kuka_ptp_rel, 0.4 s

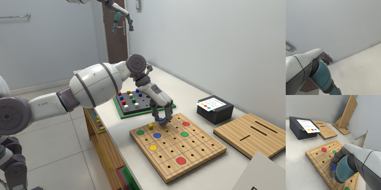R joints 25 29 6 87 -7 -91 68, 627 -626 57, 1 1 -100, 18 -98 -1, 9, tips 22 43 152, 34 73 155, 9 72 154. L joints 102 22 -95 76 59 -65 63, 879 -3 341, 0 0 -100, -100 0 0, 119, tips 22 14 152, 30 -130 154, 6 -130 154. Torso joints 549. Camera 174 -1078 512, 55 69 -47, 77 -64 -3

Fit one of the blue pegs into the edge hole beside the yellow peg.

R: PTP_REL {A1 -0.08, A2 -0.37, A3 -0.17, A4 -1.27, A5 -0.33, A6 1.33, A7 0.40}
R: GRIP(0.0)
R: SET_thumb({thumb_x -0.2, thumb_y 0.3, thumb_z 0.5})
R: SET_middle({middle_x 0.0, middle_y -1.0, middle_z 0.0})
L: PTP_REL {A1 -0.01, A2 -0.08, A3 0.00, A4 -0.12, A5 0.02, A6 0.01, A7 -0.05}
